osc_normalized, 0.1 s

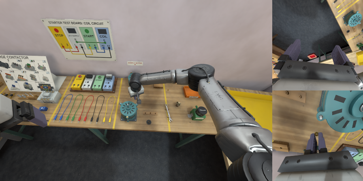R 553 -294 109, 0 0 -100, 27 96 0, 9. L 448 143 492, 0 0 -100, 0 -100 0, 94. Base. Camera 218 -44 762, 47 -35 -81, -60 -80 0

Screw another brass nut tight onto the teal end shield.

[-0.019, 0.038, 0.049, -0.001, -0.002, 0.240, 1.00, 0.000, 0.000, 0.000, 0.000, 0.000, 0.000, -1.00, 0.000, 0.000, 0.000]
